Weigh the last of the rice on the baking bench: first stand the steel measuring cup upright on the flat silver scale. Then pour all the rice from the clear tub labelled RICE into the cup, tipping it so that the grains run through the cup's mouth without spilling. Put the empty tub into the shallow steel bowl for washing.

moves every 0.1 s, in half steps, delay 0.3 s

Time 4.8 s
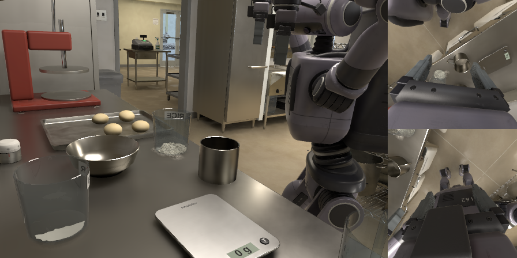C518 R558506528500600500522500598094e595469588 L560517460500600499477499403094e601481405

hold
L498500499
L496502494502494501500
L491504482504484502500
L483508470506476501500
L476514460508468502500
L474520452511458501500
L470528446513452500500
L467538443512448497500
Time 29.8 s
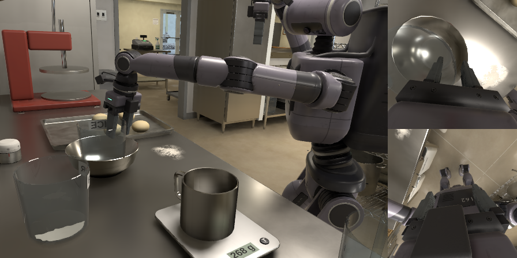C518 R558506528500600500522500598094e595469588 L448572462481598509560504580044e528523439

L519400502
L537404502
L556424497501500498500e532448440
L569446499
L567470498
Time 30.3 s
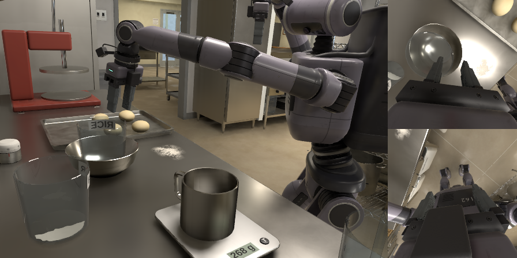C518 R558506528500600500522501598094e595469588 L451550462481598509560505580044e530513440

L551484499
L527496499
L509500500
hold
hold
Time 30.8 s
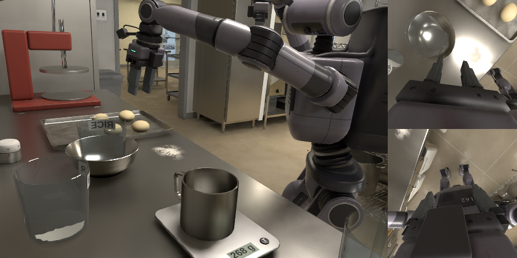C518 R558506528500600500522501598094e595469588 L465541462481598509560505580044e538507425

hold
hold
hold
hold
hold
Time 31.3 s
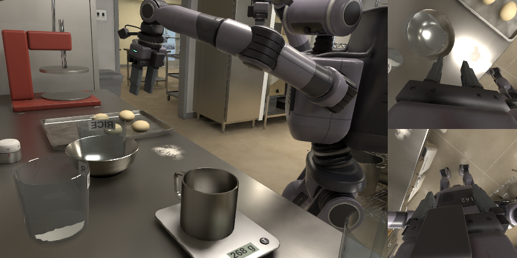C518 R558506528500600500522501598094e595469588 L465541462481598509560504580044e538507425

hold
hold
hold
hold
hold
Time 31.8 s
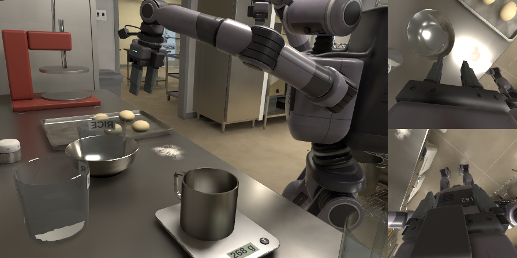C518 R558506528500600500522500598094e595469588 L465541462481598509560504580044e538507425

done
